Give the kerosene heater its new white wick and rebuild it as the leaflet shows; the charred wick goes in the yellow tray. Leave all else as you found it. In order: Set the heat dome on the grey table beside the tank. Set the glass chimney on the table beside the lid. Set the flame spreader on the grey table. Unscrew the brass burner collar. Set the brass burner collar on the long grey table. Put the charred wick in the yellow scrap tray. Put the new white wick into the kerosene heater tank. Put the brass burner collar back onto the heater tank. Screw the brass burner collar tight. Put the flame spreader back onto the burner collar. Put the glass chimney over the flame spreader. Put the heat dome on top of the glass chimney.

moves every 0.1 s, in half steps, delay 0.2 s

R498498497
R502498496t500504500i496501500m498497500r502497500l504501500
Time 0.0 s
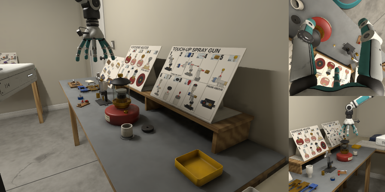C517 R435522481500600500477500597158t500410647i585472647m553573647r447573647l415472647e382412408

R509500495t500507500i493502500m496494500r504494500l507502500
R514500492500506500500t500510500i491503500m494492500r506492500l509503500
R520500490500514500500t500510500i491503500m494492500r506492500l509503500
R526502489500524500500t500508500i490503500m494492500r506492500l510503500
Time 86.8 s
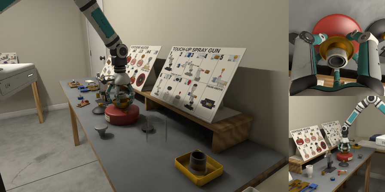C517 R467576470500600500519500598091t500448646i550483646m532543646r468544646l450483646e415436427

R499500498500598500500i473510493m481477493r518476493l528510493
R498500497502600499500t500519496l527510493
R498500497502600499500m482477493
R499500498500598500500i474510493r517476493l527509493
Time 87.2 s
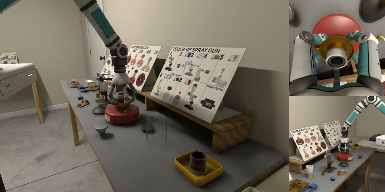C517 R467576470500600499576501565091t500448646i550483646m532543646r468544646l450483646e416437427

R501500497500598500500
R500500496500598500500
R500500496500598500500
R500500496500598500500
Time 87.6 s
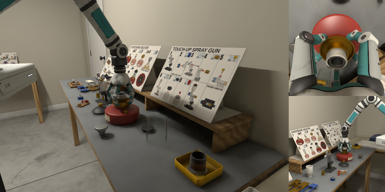C517 R467577470500600500599500485091t500448646i550484646m532543646r468544646l450483646e416437427

R500500496500598500500
R500500496500598500500
R498498497500598500500m481478493r517477493
R498498497500598500500
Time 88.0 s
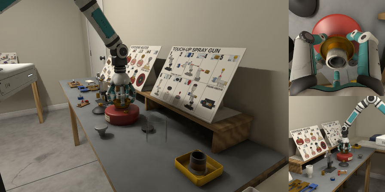C517 R467577470500600500562500421091t500448646i550484646m532543646r468544646l450483646e416437427

R499500494500598500500
R499498494500586500500
R497498495500568500500
R497498495500542500500
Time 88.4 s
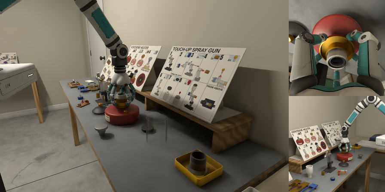C517 R467577470500600500493500400091t500448646i550483646m532543646r468544646l450483646e416437427

R498498497500518500500i475514493m477480493r514475493l527506493
hold
Ri476515493m477482493l527505493
R499498498500506500500t500517496i476512494m479481494r513477495l525505494
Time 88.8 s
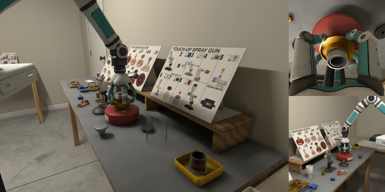C517 R467577470500600500469500405091t500448646i550482646m534542646r470545646l449486646e416436427

Rt500508498i489507498m490491498r506488498l512502498
R499496498t500499500i500499500m500499500r501500500l500500501
Rm501500500r500501500l499500500
Ri501500500r499500500
Rt500499500m499501500r499500500l500499500
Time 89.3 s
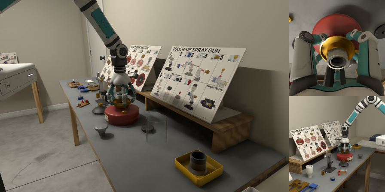C517 R467576470500600500468500405094t500447646i551481646m536543646r470547646l448486647e416436427

Ri501500500m500501500r499500500l499499500
Rt500494500i505499500m501505500r497503500l495498500
Rt500493500i507500500m502508500r494505500l494496500
Rm501506500r495503500
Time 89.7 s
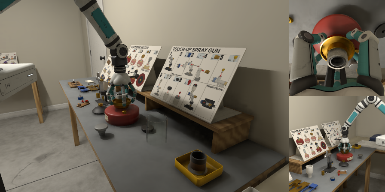C517 R467576470500600500467500406097t500445646i552480646m536544646r468548646l447485647e416436427

Ri503501500m500502500r498501500
R498488497m499500500r500499500l499499500
R498474497m499499500
R498454497
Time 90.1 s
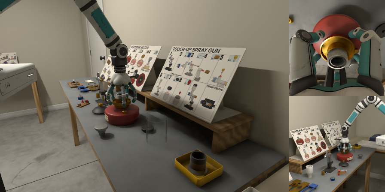C517 R467576470500600500467500406108t500439646i558481646m537550646r464551646l442481647e415436427

R499434498
R497430495
R495440489t500501500i499500500
R492454479t500504500i496501500m497497500r502496500l504501500
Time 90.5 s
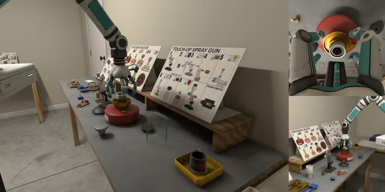C517 R467565470500600500467500406107t500439646i558481646m537550646r464550646l442481647e412431424

R487468468t500507500i493503500m495494500r504494500l507502500
R479486450t500510500i490503500m494492500r506491500l510503500
R470502432t500511500i489504500m493491500r507491500l511503500
R466518418t500511500i490503500m493491500r507491500l511503500
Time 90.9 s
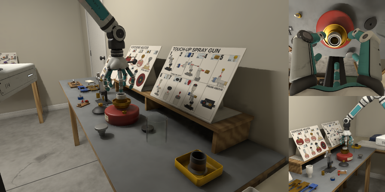C517 R465556465500600500467500406098t500444646i554482646m534546646r466546646l446483647e406425418

R464530414t500504499i494502499m496495499r503495499l506502499
R464540414t500511497i484505496m490486496r510487496l516505496
R465546416t500501500i499501500m499499500r501499500l501501500
R467552422t500503500i496501500m498496500r503496500l505502500
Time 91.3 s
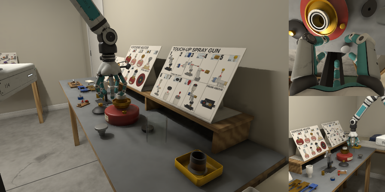C517 R456563445500600500467500406071t500456645i541487645m525535645r474535645l459487646e403420410

R470558432t500497502i505498502m503504502r497504502l495499502
R477562446i503499501r498502501l497499501
R484560463
R491548477
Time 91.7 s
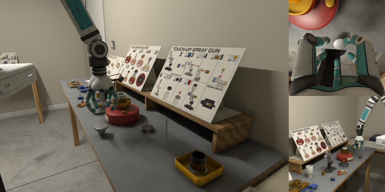C517 R450576430500600500467500406070t500457646i540487646m525534646r475535646l460487646e409423408

R495532489
R497518495
R499508498
hold
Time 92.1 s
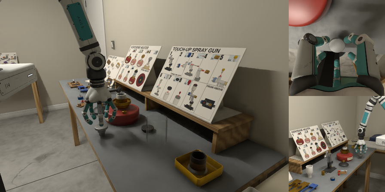C517 R449584427500600500467500406071t500456647i541486646m526535646r474535646l459487647e414427410

hold
R499500498
R498506497
R498514497t500502500i499500500m499499500r501499500l502500500
R498522497t500506500i496502500m497496500r503496500l505501500
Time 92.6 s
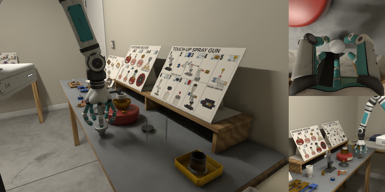C517 R449585427500600500467500406071t500456647i541486646m526535646r474535646l459487647e415428410

R499526498t500509500i492503500m495493500r505493500l508503500
R499522498t500510500i490503500m494491500r506492500l510503500
R498516497t500505500i491503500m497496500r503496500l505502500
Rt500501500i496501500m499499500r503496500l505502500
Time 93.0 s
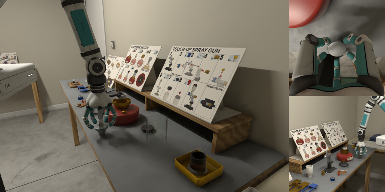C517 R449590427500600500467500406059t500463647i536488646m522531647r478531646l464488647e419432412

Rt500504498i497501498m497496498r503496498l505502498
Rt500509497i491503496m493490496r507490496l512504496
Rt500514495i483505493m489484493r511485493l518506492
Rt500514494i483506493m488484492r511484492l519506492
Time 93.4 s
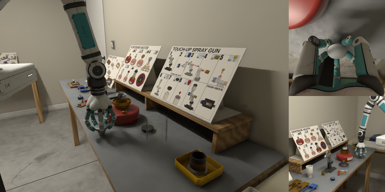C517 R449592427500600500467500406054t500466647i533489646m521529647r479529647l467489647e420432413

hold
R499496498
R499484498t500513495
R499466498
R500446504
R505428511
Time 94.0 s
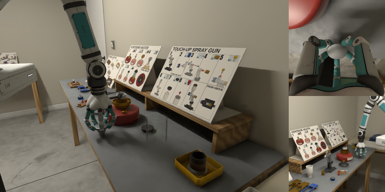C517 R449590427500600500467500406052t500467646i532490646m520528646r480528646l468490646e418430411

R510420524
R516418537
R521422550
R525428560
